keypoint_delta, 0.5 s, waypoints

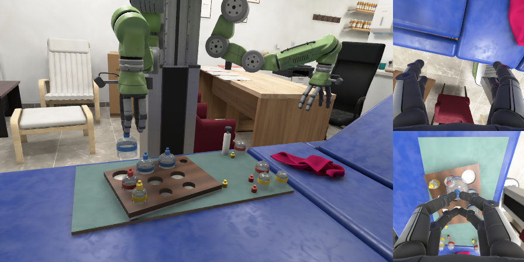R -153 242 655, 3 100 -5, -40 5 91, 3, tips 19 -10 145, 18 9 145, -18 6 146, -18 -5 146. L 545 249 1115, 0 100 0, -84 0 -54, 126, tips 18 74 147, 18 -74 147, -18 -74 147, -18 74 147. Base. Camera 1134, 3 34 94, 100 -7 0

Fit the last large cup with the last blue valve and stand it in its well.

R473571537502498491506499482t500511495i500482491m500481490r500519490 L500499500 B500500500
